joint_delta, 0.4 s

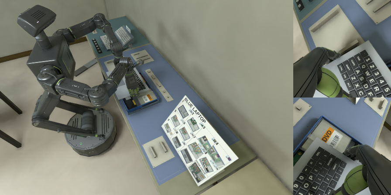R joints 89 36 -89 95 77 -98 137, 509 -160 899, -3 40 -92, 21 -89 -40, 96, tips 15 -13 123, 20 105 124, 4 106 125, -12 107 121, -28 105 102. L joints 103 18 -107 96 -82 89 3, 458 56 898, 17 -36 -92, 25 -88 40, 96, tips 15 13 123, 21 -108 123, 4 -106 125, -12 -107 122, -28 -104 102. Torso joints 365. Base. Camera 461 -955 1737, 11 63 -77, 98 -19 -2

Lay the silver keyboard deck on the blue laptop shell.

R495540502497494515454493i499486503m500500500r500500501l500500500 L492438505441509492502494i500504501m500501500r500504501l500500500 T503 B500500500
